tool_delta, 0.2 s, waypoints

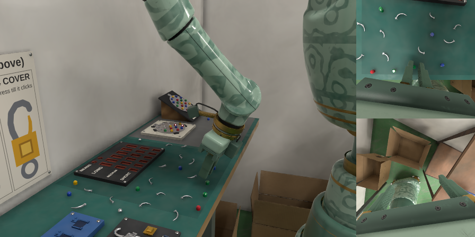R 645 239 1240, 0 100 0, 97 0 22, 110. L 65 357 670, -31 93 21, 54 0 84, 13. Base. Camera 392, 0 31 95, 100 1 0

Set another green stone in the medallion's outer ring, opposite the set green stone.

R500500500 L496500510500500500502 B500500500
